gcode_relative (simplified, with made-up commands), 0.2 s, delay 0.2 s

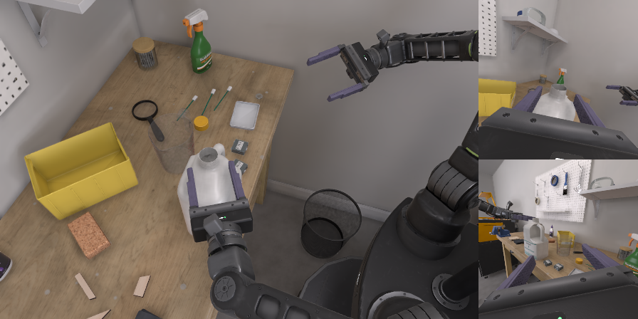R 476 -296 203, 60 80 -7, 78 -56 28, 110. L 563 139 261, 64 -76 -11, -76 -65 0, 75. Camera 315 474 898, 27 -50 -82, -88 -48 0

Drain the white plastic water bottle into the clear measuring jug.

T2 G91 G1 X10.3 Y-12.3 Z-2.0 A0.1 B0.1 C0.1 S64.0
